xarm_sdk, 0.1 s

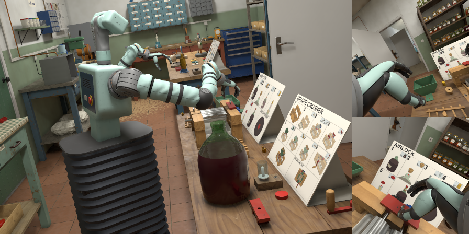R 631 -105 959, 15 33 -93, 91 -41 0, 46, tips 13 10 105, 20 68 105, 6 69 105. L 491 320 1121, 31 -40 -86, -93 8 -37, 62, tips 13 -1 104, 20 -77 105, 5 -76 105. Base. Camera -416 -1625 1409, 41 87 -27, 87 -46 -15
right.set_servo_cartesian([631.1, -105.2, 959.4, -179.9, -21.1, 65.5])
right.set_gripper_position(486)
right.move_thumb(12.7, 9.8, 104.7)
right.move_index(20.1, 68.2, 105.3)
right.move_middle(5.6, 68.8, 105.2)
left.set_servo_cartesian([491.0, 319.7, 1120.7, -156.8, -20.2, -103.4])
left.set_gripper_position(658)
left.move_thumb(12.6, -1.4, 104.2)
left.move_index(19.7, -76.6, 105.3)
left.move_middle(4.9, -76.3, 105.3)
base.move(0.0, 0.0, 0.0)

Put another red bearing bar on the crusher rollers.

right.set_servo_cartesian([631.0, -105.1, 959.0, -179.9, -21.1, 65.5])
right.set_gripper_position(483)
right.move_thumb(12.2, 10.6, 104.2)
right.move_index(20.0, 68.4, 105.3)
right.move_middle(5.6, 68.9, 105.2)
left.set_servo_cartesian([491.0, 319.5, 1120.7, -156.8, -20.2, -103.3])
left.set_gripper_position(656)
left.move_thumb(12.6, -1.7, 104.2)
left.move_index(19.7, -76.8, 105.3)
base.move(0.0, 0.1, 0.0)
